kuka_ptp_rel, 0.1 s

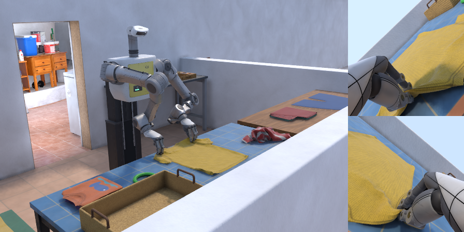R joints 91 13 -139 129 -163 95 -16, 427 -135 26, 26 0 -96, 96 3 26, 0, tips 17 41 135, 26 54 136, 9 55 137, -11 51 132. L joints 4 45 -65 127 -33 -64 69, 428 146 26, 34 0 -94, -91 26 -33, 0, tips 18 -45 134, 27 -55 136, 3 -50 134, -11 -50 130. Torso joints 782. Base. Camera 1850 -1432 810, -68 68 -28, 71 70 -3

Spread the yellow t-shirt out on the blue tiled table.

R: SET_thumb({thumb_x -3.0, thumb_y -24.0, thumb_z 10.0})
R: SET_index({index_x 3.0, index_y 19.0, index_z 6.0})
R: SET_middle({middle_x 1.0, middle_y 18.0, middle_z 6.0})
R: SET_ring({ring_x 0.0, ring_y 12.1, ring_z 1.0})
L: SET_thumb({thumb_x -3.0, thumb_y 24.0, thumb_z 9.0})
L: SET_index({index_x 4.0, index_y -19.1, index_z 6.0})
L: SET_middle({middle_x 0.0, middle_y -13.0, middle_z 4.0})
L: SET_ring({ring_x 0.0, ring_y -14.0, ring_z 2.0})
